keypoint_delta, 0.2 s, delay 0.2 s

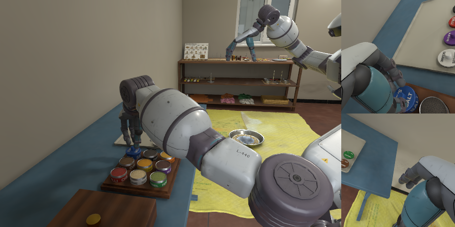R 397 148 1271, 0 100 0, -91 0 40, 119, tips 21 -14 152, 30 130 154, 6 130 155. L -146 380 729, 0 100 0, 56 0 -83, 21, tips 21 -36 153, 34 -78 155, 9 -78 155. Base. Camera 1265, -1 35 94, 100 2 0

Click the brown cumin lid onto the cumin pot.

R500500500 L544487579498500503503500496t500498500i500501500m500500500 B500500500
